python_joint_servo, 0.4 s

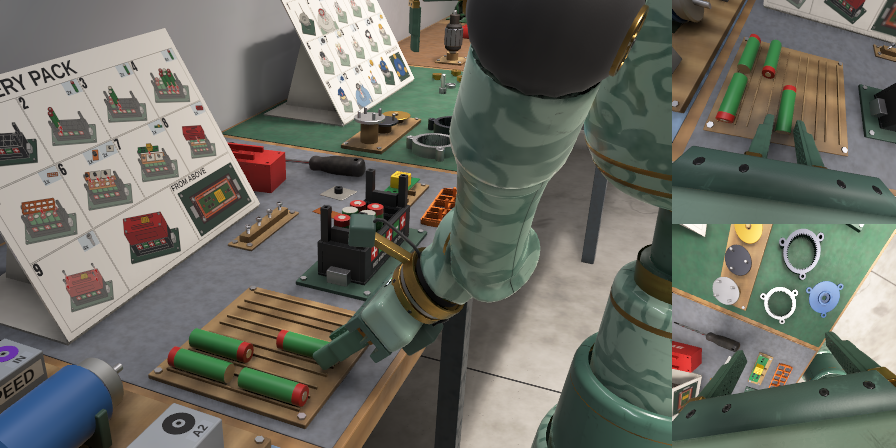R joints 99 43 -117 98 -111 79 -104, 464 -242 204, 0 0 -100, -71 -71 0, 110. L joints 4 74 -74 112 -25 -57 137, 276 403 20, 70 9 -70, 13 -99 0, 29. Torso joints 458. Base. Camera -82 947 467, 50 -76 -42, -84 -55 0
right.servo_j([1.725, 0.756, -2.041, 1.709, -1.937, 1.380, -1.816])
right.gripper.move(0.110)
left.servo_j([0.066, 1.296, -1.288, 1.957, -0.429, -0.987, 2.391])
left.gripper.move(0.029)
torso.move(0.458)
base.move(0.000, 0.000, 0.000)

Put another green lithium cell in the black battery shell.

left.servo_j([0.065, 1.295, -1.288, 1.957, -0.429, -0.989, 2.391])
left.gripper.move(0.012)
